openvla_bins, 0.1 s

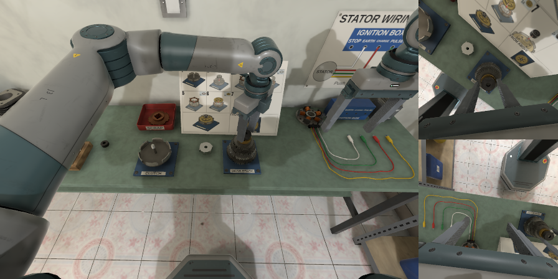R 393 -36 512, 0 64 77, -100 -1 1, 110. L 125 -22 613, 0 64 77, 69 -55 46, 51. Base. Head 0 50. Camera 1360, 0 -64 -77

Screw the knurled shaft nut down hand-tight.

128 128 128 128 128 128 218 128 128 128 128 116 113 102 128 128 128 128 128
